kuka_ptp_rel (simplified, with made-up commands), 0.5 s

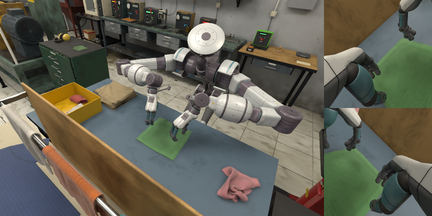R joints 119 48 -75 127 61 -78 55, 665 -55 93, 0 1 -100, 91 41 0, 51, tips 21 22 153, 30 94 155, 5 94 155. L joints 127 59 -84 130 63 -74 59, 660 149 85, -2 0 -100, -96 26 2, 51, tips 21 -22 153, 30 -94 155, 6 -94 155. Torso joints 266. Base. Camera 1312 462 825, -65 -45 -61, -60 80 5

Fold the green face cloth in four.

R: PTP_REL {A1 0.42, A2 -2.25, A3 -0.77, A4 -0.81, A5 -3.21, A6 -5.09, A7 8.58}
R: GRIP(51.4)
L: PTP_REL {A1 -0.14, A2 -0.81, A3 -0.11, A4 -1.16, A5 -0.94, A6 -0.18, A7 0.89}
L: GRIP(51.7)
